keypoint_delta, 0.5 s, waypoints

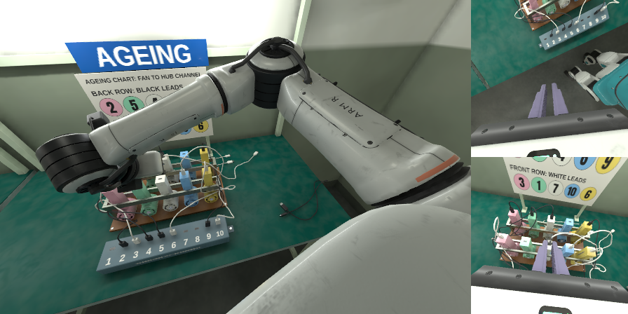R -239 336 310, -16 75 64, 97 -1 25, 11. L -384 226 -13, 0 100 0, 100 0 -4, 14. Base. Head -31 42. Camera 566, 0 67 74, 100 0 0

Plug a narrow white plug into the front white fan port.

R497526510509500503487500497 L500500498500501502500501503 B500500500 E500500
